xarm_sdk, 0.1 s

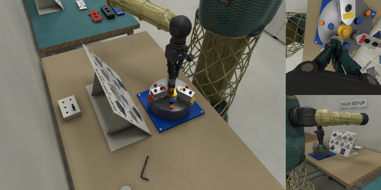R 540 -48 169, 0 1 -100, 90 -44 0, 3. Base. Camera 1197 246 832, -53 -37 -76, -58 81 1
arm.set_servo_cartesian([540.3, -47.7, 169.4, 179.9, -0.4, 64.2])
arm.set_gripper_position(24)
base.move(0.0, 0.0, 0.0)

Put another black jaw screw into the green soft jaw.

arm.set_servo_cartesian([540.4, -48.0, 168.5, 179.9, -0.4, 38.5])
arm.set_gripper_position(0)
